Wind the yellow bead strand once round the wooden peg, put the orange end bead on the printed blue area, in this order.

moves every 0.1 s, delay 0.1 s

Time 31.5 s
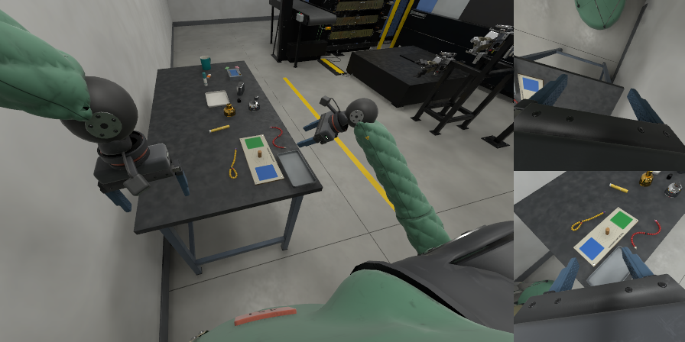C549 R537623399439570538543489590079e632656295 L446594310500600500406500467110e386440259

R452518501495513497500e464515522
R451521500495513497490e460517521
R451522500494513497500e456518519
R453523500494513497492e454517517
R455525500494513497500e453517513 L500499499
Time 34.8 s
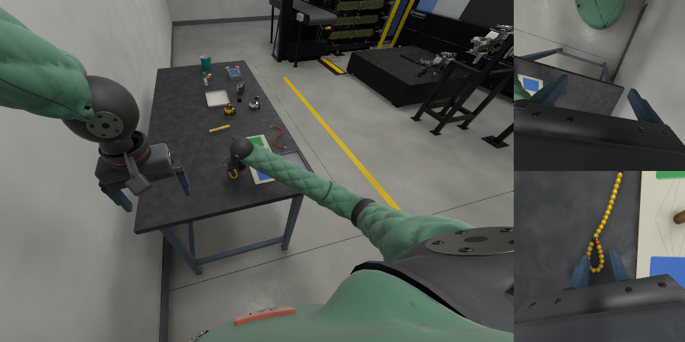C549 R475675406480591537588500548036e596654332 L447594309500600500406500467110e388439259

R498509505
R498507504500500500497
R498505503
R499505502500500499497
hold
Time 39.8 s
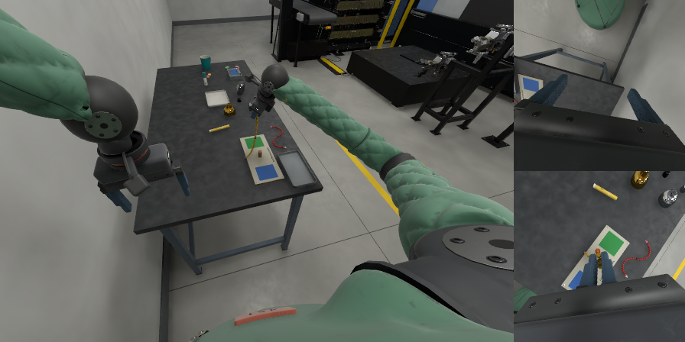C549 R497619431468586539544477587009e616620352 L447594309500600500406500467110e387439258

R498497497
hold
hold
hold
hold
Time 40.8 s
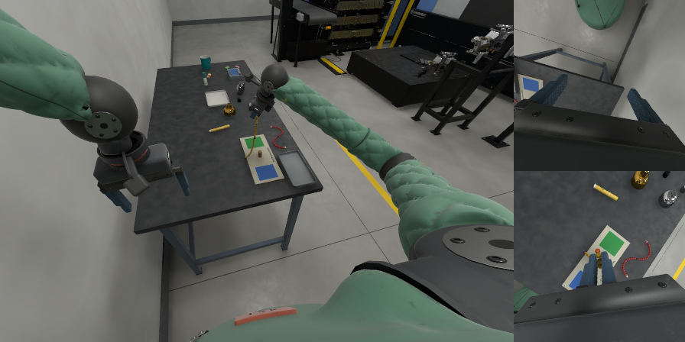C549 R497619431468586539544477587009e616620353 L447594309500600500406500467110e387439258

hold
hold
hold
hold
hold
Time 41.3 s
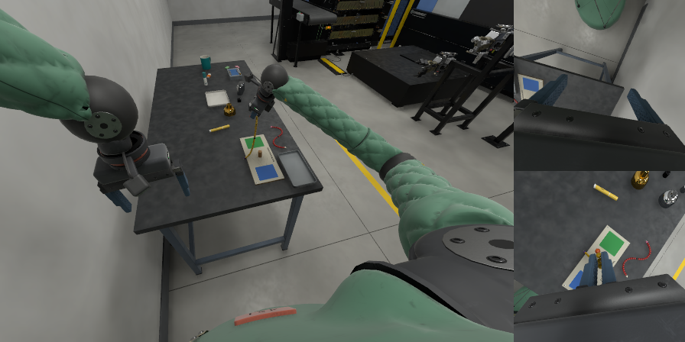C549 R497619431468586539544477587009e616620353 L447594309500600500406500467110e387439258

R501501497
R504505495500499499500
R508512491500497499500
R512518488500495498500
R517524488500495498500
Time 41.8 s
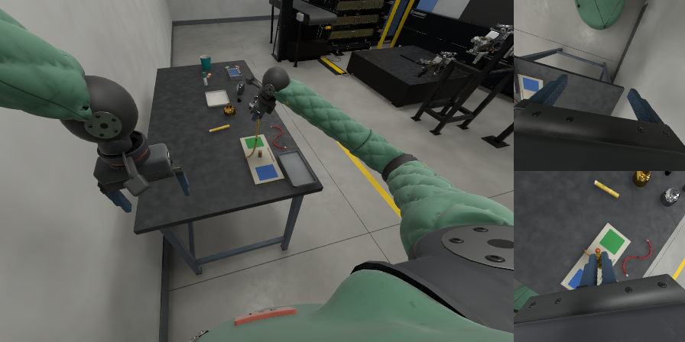C549 R499623429467587538541477588009e621621349 L447594309500600500406500467110e387439258

R520527492500494498500
R519525505500494498500
R515520519500493497500
R505518527500493497500
R494516528500493497500
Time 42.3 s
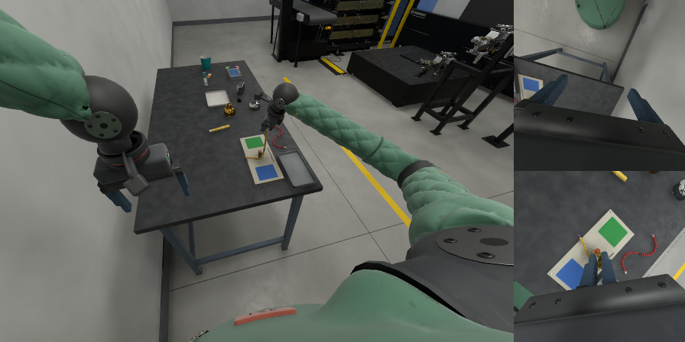C549 R508636432467588534530475592009e626620346 L446594309500600500406500467110e386439259

R480516522500493497500
R472514512500494498500
R470516497500494498500
R472515485501494497500
R481515475501494497500
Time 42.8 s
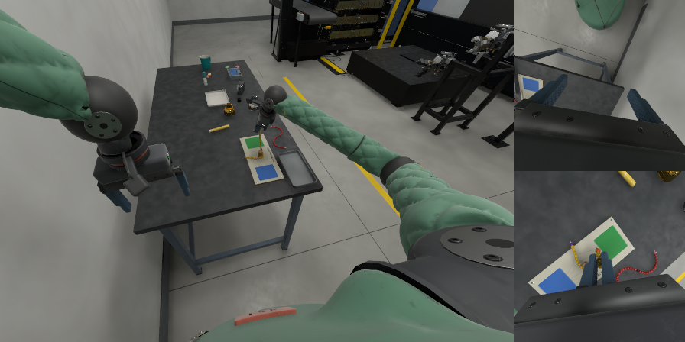C549 R497646438467590529517475595009e615624350 L447594309500600500406500467110e387439258

R493516470500494498500
R506517470500493498500e510508487
R517517473500493498500 L500499499
R523519476500493497500
R523521478500493497500
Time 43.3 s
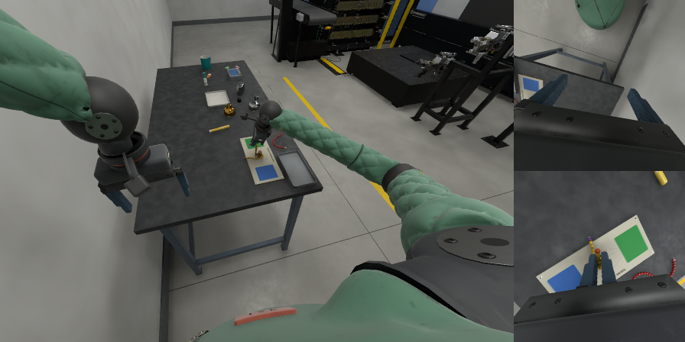C549 R498656425468591526504474596009e623626344 L447594309500600500406500466110e388439259

R518522477500493498500
R515524476499494498500
R512523477499494497500
R511521480500495497500
R510518484500495498500
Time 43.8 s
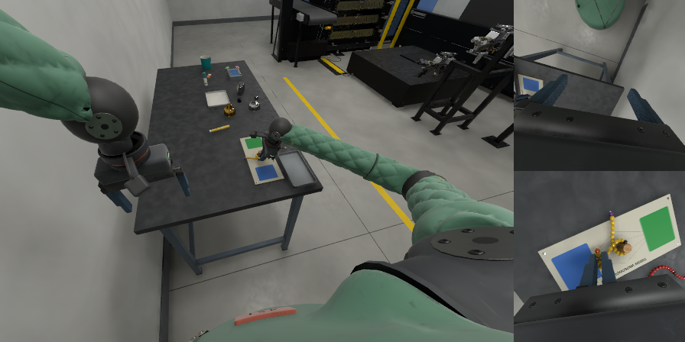C549 R507669414470593522492475596009e632626336 L446594309500600500406500467110e387439259

R511515487500496499500 L499499498
R510511491500497499500
R507509493500497499500
R504505496500498499500
R502504497
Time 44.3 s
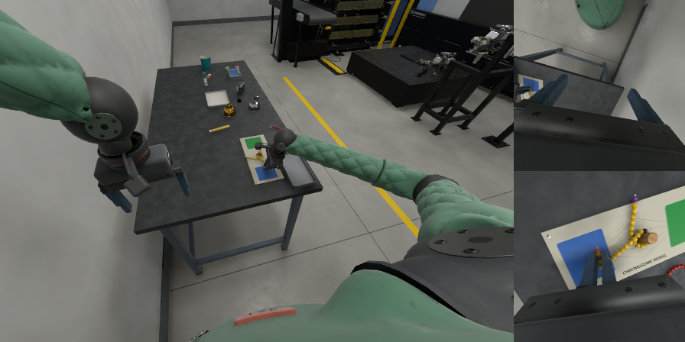C549 R511676409470593520485474595009e636625333 L446594309500600500406500467110e387439259

hold
R501500497
hold
R501499497499500499500
hold
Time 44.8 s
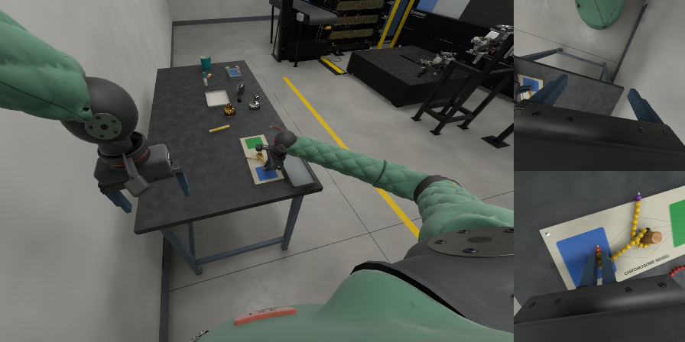C549 R512677409470593521484474595009e636625333 L446594309500600500406500467110e387439259

R501499497
hold
hold
hold
hold
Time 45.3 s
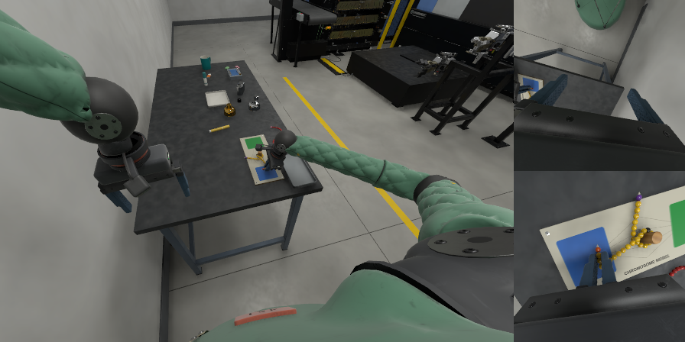C549 R512677409470593520484474595009e637625333 L446594309500600500406500467110e387439259

R501499497500500500507
hold
R501499497499501499500
hold
hold
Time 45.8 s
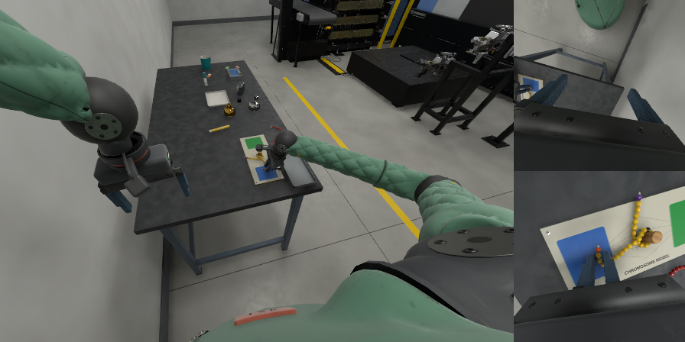C549 R512677408470593520484474595016e637625333 L446594309500600500406500467110e387439259

R500495499
R501489498500500500508
R503478497
R504469495500500500523
R505461494
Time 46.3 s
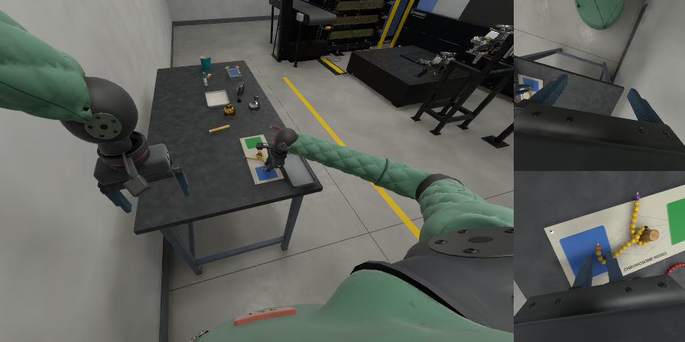C549 R513672408471594520484475596035e639622333 L446594309500600500406500466110e387439259

R507458494500500500515
R508457494
R507460493
R506465495
R505472495
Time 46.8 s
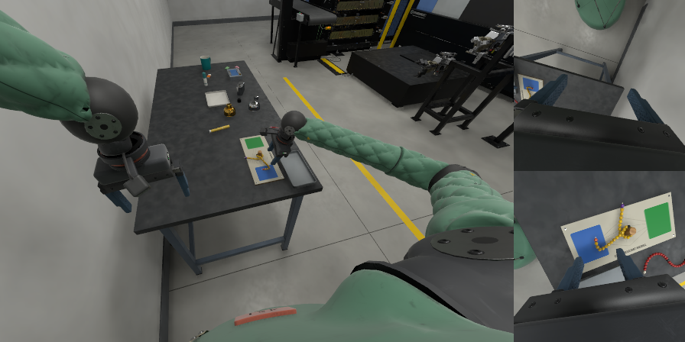C549 R517651405471593520485475595060e644613335 L446594309500600500406500467110e387439259

R503481496
R502486497
R501493498
hold
hold
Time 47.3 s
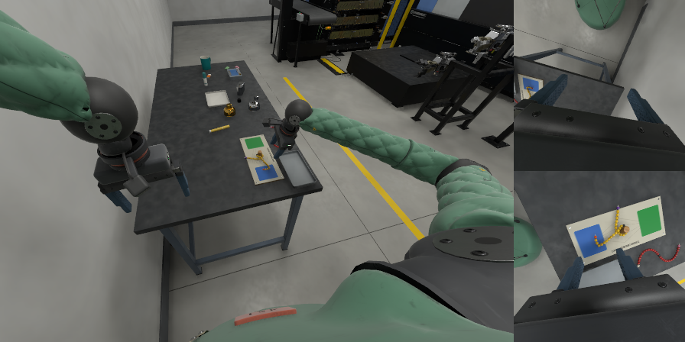C549 R518644404471593520485475596060e645610335 L446594309500600500406500467110e387439259

hold
hold
hold
hold
hold
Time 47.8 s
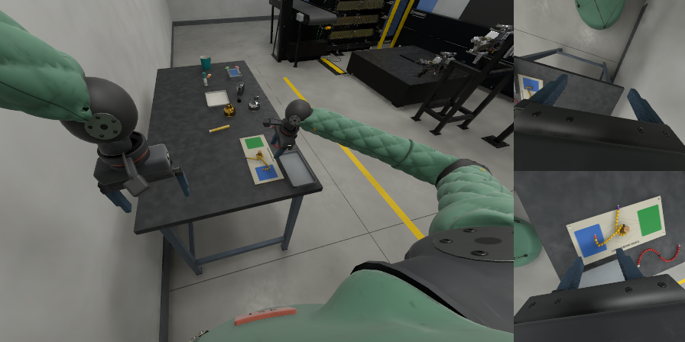C549 R518644404471594520485475596060e645610335 L446594309500600500406500467110e387439259

hold
hold
hold
hold
hold
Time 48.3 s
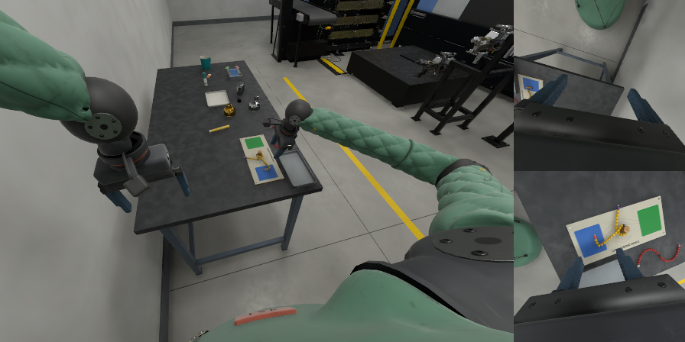C549 R518644404471593520485475596060e645610335 L446594309500600500406500467110e387439259

hold
hold
hold
hold
hold
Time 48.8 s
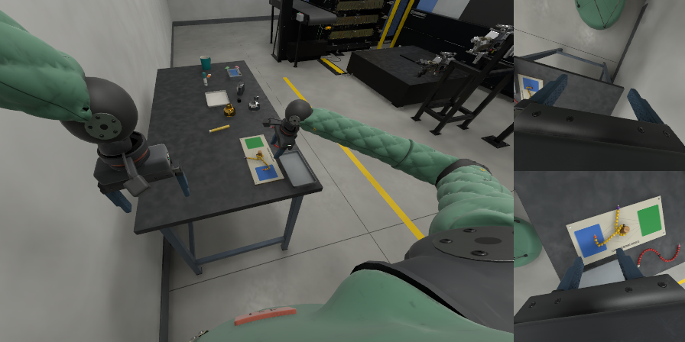C549 R518644404471593520485475596060e645610335 L446594309500600500406500467110e387439259

hold
hold
hold
hold
hold
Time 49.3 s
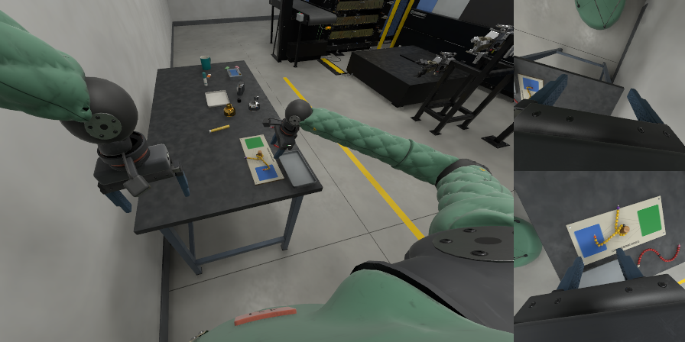C549 R518644404471593520485475596060e645610335 L446594309500600500406500467110e387439259

hold
hold
hold
hold
hold
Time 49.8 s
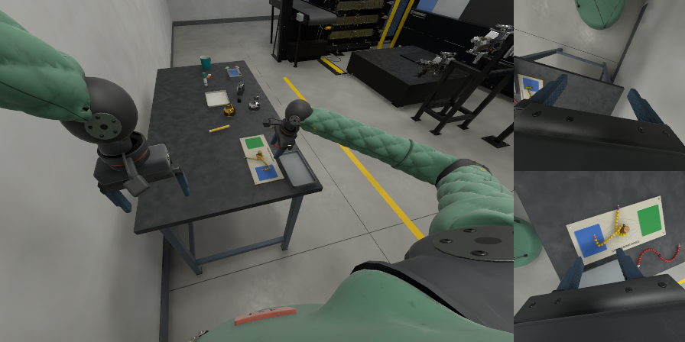C549 R518644404471593520485475596060e645610335 L446594309500600500406500467110e387439259

done
